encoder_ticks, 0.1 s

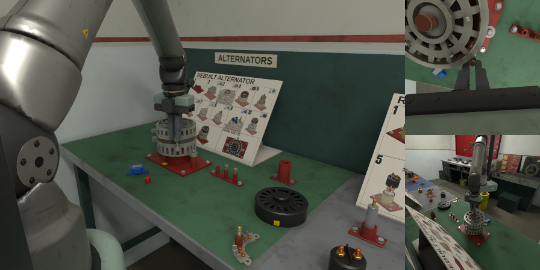R joints 32 41 2 90 -2 49 13, 535 -289 127, 0 0 -100, -67 -74 0, 9. Torso joints 547. Base. Camera -272 -118 404, 90 -29 -32, -31 -95 -1
2412,2511,2075,3074,2025,2608,2201,9,547,0,0,2048

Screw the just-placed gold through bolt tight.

2438,2512,2111,3074,1994,2609,2073,24,547,0,0,2048
